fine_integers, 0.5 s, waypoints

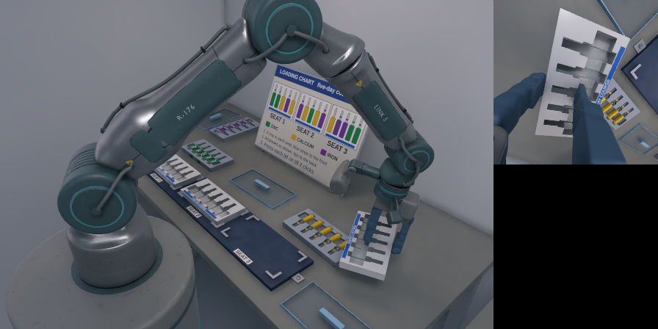R 510 -299 85, -4 14 -99, -32 94 14, 48. Base. Camera -200 -585 718, 61 60 -52, 70 -72 -1
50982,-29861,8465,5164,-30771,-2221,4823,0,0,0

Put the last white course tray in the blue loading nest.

40404,-18577,8387,15254,-26513,-2012,4247,-1,-10,-2
